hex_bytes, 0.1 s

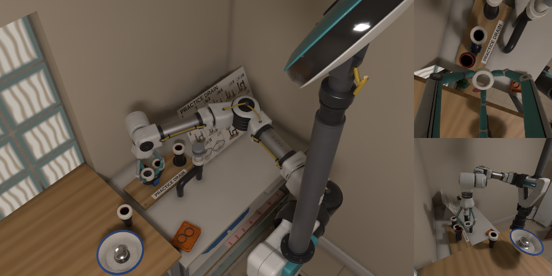R -231 1318 904, 0 100 0, 64 0 -77, 46, tips 0 -29 198, 25 16 199, -25 16 199. Base. Camera 1522, 0 77 64, 100 0 0

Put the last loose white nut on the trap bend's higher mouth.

82C76E7D1808801718D1D800800800800800800800800800800800800
